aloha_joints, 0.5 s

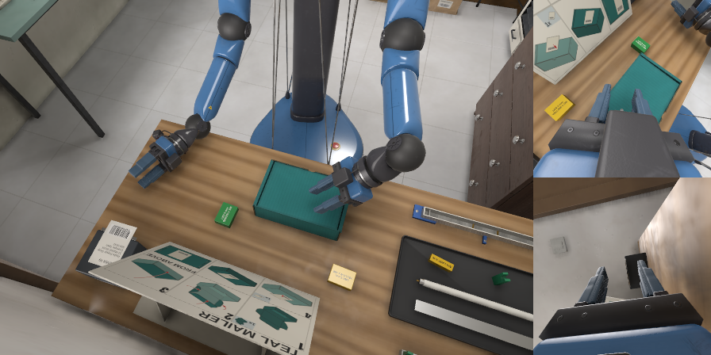R joints 18 10 62 -135 -25 48, 630 -468 876, 81 -58 0, 0 0 -100, 54. L joints -4 41 55 43 -81 -73, 699 18 948, 17 -69 -70, -97 -24 0, 40. Torso joints 698. Base. Camera 1046 -36 1680, -48 -9 -88, -9 99 -5
[-0.075, 0.709, 0.960, 0.751, -1.422, -1.273, 0.43, 0.318, 0.173, 1.080, -2.349, -0.436, 0.830, 0.57, 0.698, 0.000, 0.000, 0.000]

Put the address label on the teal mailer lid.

[-0.073, 0.710, 0.957, 0.753, -1.422, -1.276, 0.43, 0.316, 0.172, 1.082, -2.345, -0.437, 0.824, 0.57, 0.698, -0.002, -0.097, 0.171]
